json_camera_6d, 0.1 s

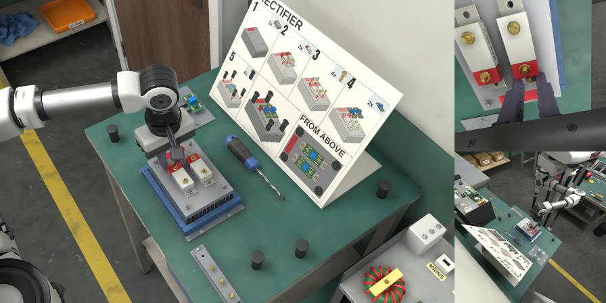R -123 20 1023, -1 60 80, -82 45 -35, 17. Base. Camera 906, 0 -60 -80
{"arm": {"position": [-0.123, 0.020, 1.023], "rotation": [0.565, 0.667, -0.485, -0.825, 0.447, -0.346], "gripper": 0.017}, "base": [0.000, 0.000, 0.000]}

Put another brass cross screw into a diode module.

{"arm": {"position": [-0.123, 0.014, 1.015], "rotation": [0.565, 0.667, -0.485, -0.825, 0.446, -0.348], "gripper": 0.023}, "base": [0.000, 0.000, 0.000]}
